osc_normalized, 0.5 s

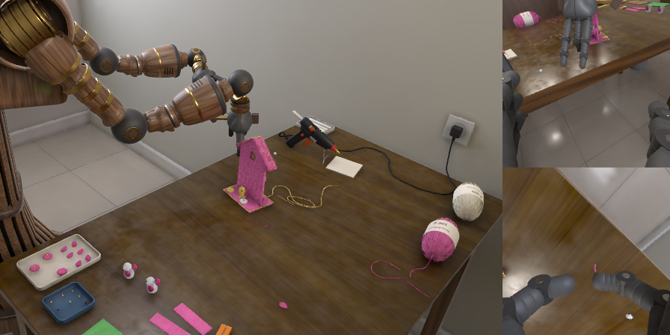R 633 -222 45, 6 -1 -100, 33 94 1, 15, tips 0 -20 128, 23 99 132, 0 13 129, -23 102 130. L 638 50 108, -3 -96 -29, -98 9 -20, 126, tips 0 76 145, 23 -74 147, 0 -74 146, -23 -74 146. Camera 69 -1421 814, 39 76 -53, 91 -40 9

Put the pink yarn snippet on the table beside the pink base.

[0.135, 0.027, -0.109, 0.009, 0.063, -0.059, 0.75, 0.000, 0.016, -0.001, 0.000, 0.009, -0.008, 0.000, 0.024, 0.013, 0.000, 0.018, -0.010, 0.000, 0.000, 0.000, 0.000, 0.000, 0.000, -1.00, 0.000, 0.000, 0.000, 0.000, 0.000, 0.000, 0.000, 0.000, 0.000, 0.000, 0.000, 0.000]
